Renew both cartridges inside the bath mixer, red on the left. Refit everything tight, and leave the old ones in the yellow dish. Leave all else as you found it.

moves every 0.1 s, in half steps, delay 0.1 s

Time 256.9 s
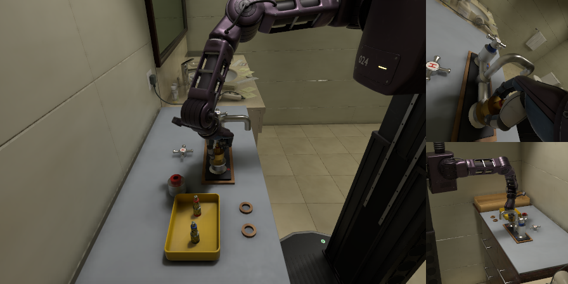C533 R500601394500600501563500577032t513516604i520560605m505561605r492535548l482535543e518513410

R502498496498616501500
R502498496498616501500t501520496i499490498m500490497r500501499e499530583
R502498496498616501500t500516497i499492499m500491498
R501498497500616500500t500515497
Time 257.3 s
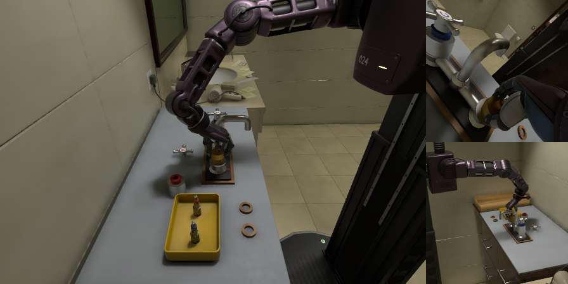C533 R500601393499600501599500510032t513516604i520561605m505562605r492535547l482535543e518517419

R501500497500616500500t500516496l500501500e517504603
R501500497500616500500t500518496i499490498m499489497e526502611
R501500497498616501500t500520495i499489497m499488496
R501500497498616501500t500521495
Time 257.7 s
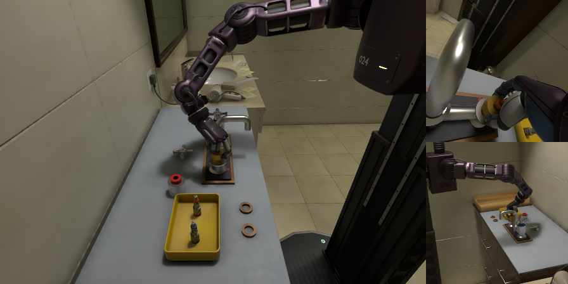C533 R500601393500600501577501436033t513516604i520561606m506562606r492536547l482535543e521518438

R501500497498612501500e530480578
R499498498498582501500
R499498498498540501500
R499498498
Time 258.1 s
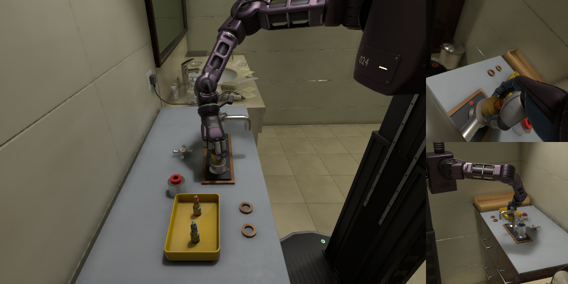C533 R501601393500600500517500401032t512516604i520560605m505562605r492536547l482535543e526514453

hold
hold
R499498498501496502500t501513498i499494499m500493498
R499498498501492502500t500502500i500499500m500499500
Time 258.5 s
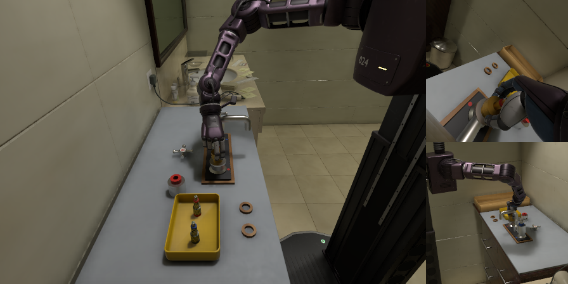C533 R501601393500600500512500401032t512516604i520560605m505562606r492536547l482535543e526514454

R499498498500482500500t500498500i500502500m500502500
R499500498500466500500t499496500i500504500m500504500
R502500499502434499500t499494500i500507500m500507500r500499501l500499501
R503502498503404501500i499507500l500500502
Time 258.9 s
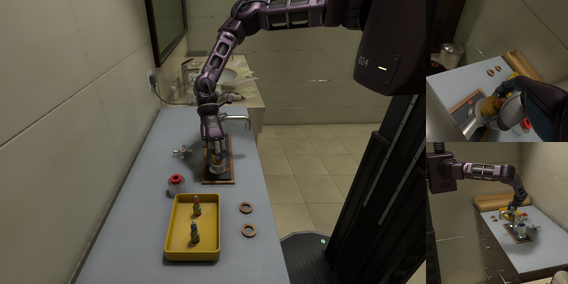C533 R500601393500600500522500403038t513514605i521563605m505564606r492536547l482535543e526515453

R503500498500388500500t500497500i499504500m500503500r500498505l500499503
R503500498500382500500t500499500r500499504l501498505
R503500498502382499500t500501500i500499500
R503500498503380501500r500500502l500500502e480502395
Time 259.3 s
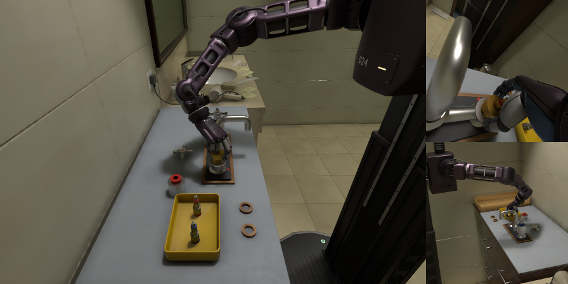C533 R500601393500600499585500447048t512509605i520569605m505569606r492534551l482533547e522520440

R503500498503382501500l500500501e481474382
R503498498503382501500r500500502l500500501e487456381
R502496499503382501500e494458395
R502496499502382499500r500500502l500500501
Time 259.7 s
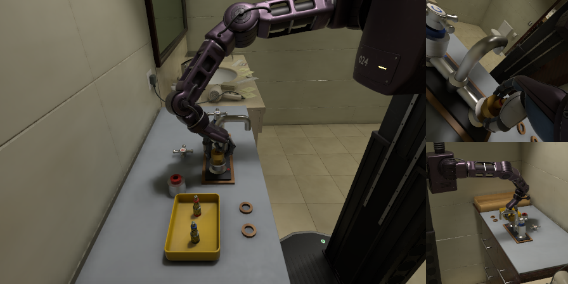C533 R500602393499600499597501523046t512510605i520568605m505569606r492534553l482533549e518517419

R501498502502382499500r500500502
R501498502503382501500e502474468
R503498501503382501500
R503498498500384500500e500472496
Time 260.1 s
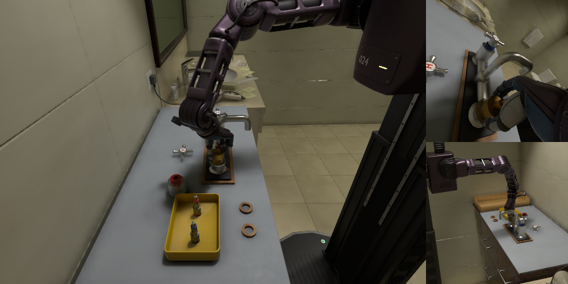C533 R500601393500600500551500586046t512510605i520568605m505569606r492534555l482533550e518511408

R502500499500384500500e498476513
R502500499500384500500e497482525
R502498499500386500500e496490543
R501498497500386500500e496498561
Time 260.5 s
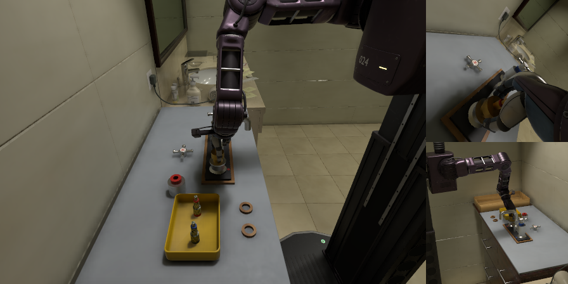C533 R500601393500600500485500599046t512510605i520568605m505569606r492534555l482533550e518506409

R501500497498386501500e498506577
R501500497499384503500e501500577
R502500499498384501500e506502590
R502498499498384501500e514516614
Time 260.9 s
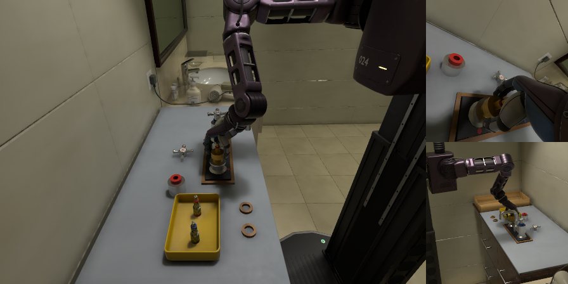C533 R500601393500600500414500551046t512510605i520568605m505569606r492534555l482533550e518506422

R503502501500384500500
R501498502498384501500
R500498500500384500500
R501500502500384500500
